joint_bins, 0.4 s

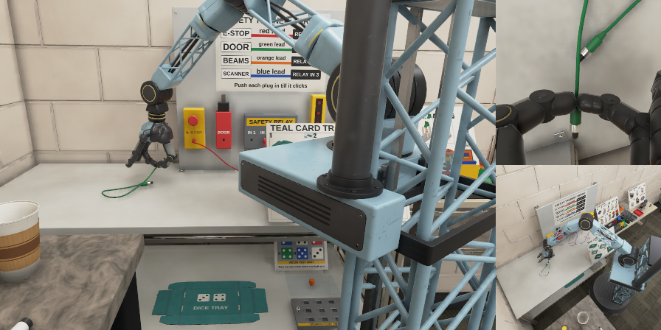R joints 5 58 22 82 -30 39 -6, 865 128 64, 12 1 -99, 80 59 11, 0, tips 0 -14 157, 30 100 175, 0 8 160, -30 103 173. Torso joints 581. Camera -358 591 474, 77 -56 -30, -58 -81 1

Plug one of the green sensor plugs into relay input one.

132 124 131 133 128 130 128 1 128 128 128 128 128 128 128 128 128 128 125 129 127
